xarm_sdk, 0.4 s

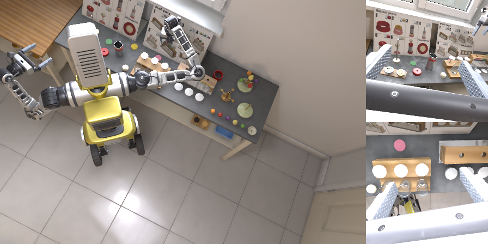R 284 -459 298, 3 -12 -99, -50 -86 9, 101. L 316 236 375, 53 -84 -12, -85 -53 3, 110. Base. Camera -593 -64 1734, 26 -21 -94, -28 -95 14
right.set_servo_cartesian([284.4, -459.2, 297.9, 174.9, -4.8, -29.6])
right.set_gripper_position(780)
left.set_servo_cartesian([316.5, 235.5, 375.0, 163.9, -83.1, -41.9])
left.set_gripper_position(850)
base.move(0.0, 0.0, 0.0)

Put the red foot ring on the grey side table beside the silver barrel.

right.set_servo_cartesian([249.1, -563.8, 302.9, 171.9, -8.9, -59.4])
right.set_gripper_position(757)
left.set_servo_cartesian([316.6, 235.5, 375.0, 164.0, -83.0, -41.9])
base.move(-0.4, 0.0, 0.0)
